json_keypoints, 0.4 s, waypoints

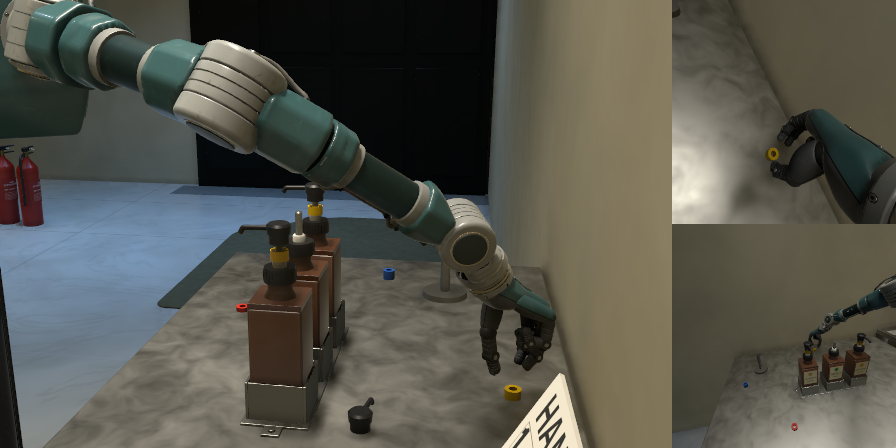R 602 -469 54, -2 0 -100, 99 11 -2, 33, tips 15 23 124, 24 71 125, 6 71 125, -10 40 66, -22 39 60. Base. Camera 47 -1263 506, 34 90 -27, 93 -36 0
{"arm": {"points": [603.7, -469.6, 173.7, 575.2, -472.3, 54.1, 628.1, -466.6, 53.2], "thumb": [15.0, 22.7, 124.3], "index": [23.7, 71.1, 125.1], "middle": [6.0, 70.6, 125.0], "ring": [-10.0, 40.1, 66.1], "little": [-21.5, 39.1, 59.6]}, "base": [0.0, 0.0, 0.000]}

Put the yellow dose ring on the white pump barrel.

{"arm": {"points": [608.4, -471.7, 146.7, 579.8, -474.0, 27.1, 633.2, -469.6, 26.3], "thumb": [15.1, 24.2, 124.3], "index": [23.7, 70.2, 125.1], "middle": [6.0, 69.7, 125.0], "ring": [-10.0, 40.1, 66.7], "little": [-21.0, 38.9, 60.3]}, "base": [-0.1, 0.1, 0.000]}
